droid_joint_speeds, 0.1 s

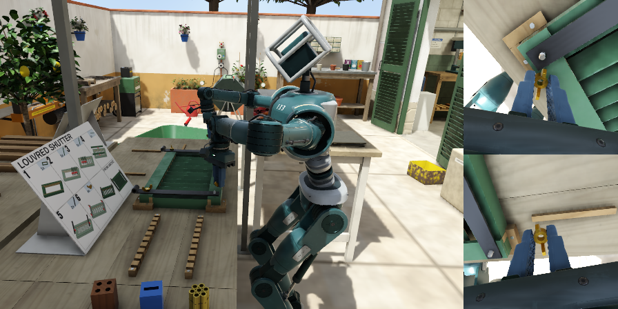R joints 78 62 -69 105 95 -104 -143, 418 -302 101, -13 6 -99, 10 -99 -8, 17. L joints 112 60 -112 131 -83 82 113, 338 222 86, 0 1 -100, 70 -71 -1, 17. Torso joints 354. Base. Camera 273 1274 569, 2 -94 -34, -100 -3 3

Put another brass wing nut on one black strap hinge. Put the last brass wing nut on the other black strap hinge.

[-0.08, -0.01, 0.03, 0.73, -0.04, 0.14, 0.71, 1.00, 0.01, 0.00, 0.00, 0.00, 0.01, 0.01, 0.00, 1.00, -0.003, 0.000, 0.000, 0.00]
